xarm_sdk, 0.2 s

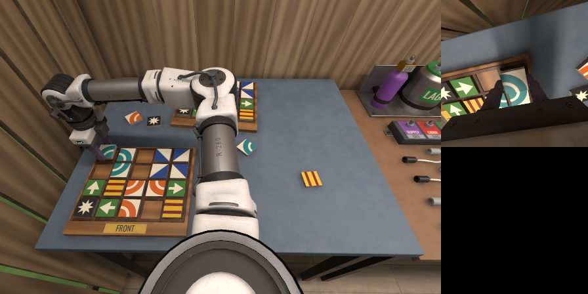R 657 368 55, 1 0 -100, 100 -1 1, 49. Base. Head 0 52. Camera 245 0 595, 62 0 -79, 0 -100 0
arm.set_servo_cartesian([657.1, 367.7, 54.7, 179.3, 0.1, 89.4])
arm.set_gripper_position(380)
base.move(0.0, 0.0, 0.0)
head.move(0.1, 52.0)

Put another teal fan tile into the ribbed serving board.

arm.set_servo_cartesian([657.1, 367.7, 50.2, 179.3, 0.1, 89.3])
arm.set_gripper_position(305)
base.move(0.2, 0.1, 0.0)
